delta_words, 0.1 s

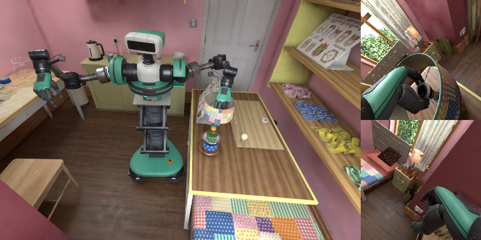R -598 496 719, 17 99 1, 12 -1 -99, 39, tips 15 10 125, 15 83 126, 6 44 74, -10 40 66, -21 39 59. L 234 584 797, 0 100 1, 36 -1 93, 42, tips 16 -18 124, 23 -75 125, 7 -76 125, -10 -43 56, -22 -42 51. Base. Camera 1705, 2 64 77, 100 -3 0

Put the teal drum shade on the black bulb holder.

R right 0 open 1t500500500i500501500m500500500r500500500l501500500 L down 1 close 15t500483497i499508499m500509498r500500501l500500500 B500500500
